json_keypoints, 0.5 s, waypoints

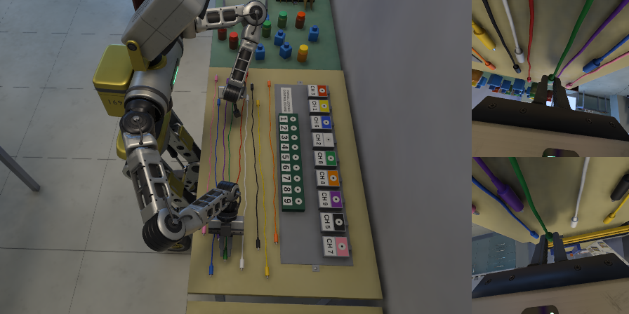R 315 -434 45, 4 -69 -72, 100 6 0, 12. L 262 255 45, -6 69 -72, -100 -10 -1, 12. Base. Camera 381 -786 1205, -5 52 -85, 99 11 0
{"right": {"points": [310.2, -351.1, 130.8, 298.8, -435.3, 44.5, 330.9, -433.4, 44.5]}, "left": {"points": [270.1, 171.5, 131.2, 246.5, 253.1, 44.9, 278.5, 256.3, 45.2]}, "base": [0.0, 0.0, 0.000]}

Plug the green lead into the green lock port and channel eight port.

{"right": {"points": [370.6, -369.5, 300.2, 352.5, -409.8, 188.2, 372.1, -413.7, 188.2]}, "left": {"points": [341.4, 190.8, 300.4, 317.6, 228.6, 188.6, 336.6, 235.5, 188.6]}, "base": [-0.1, 0.0, 0.000]}
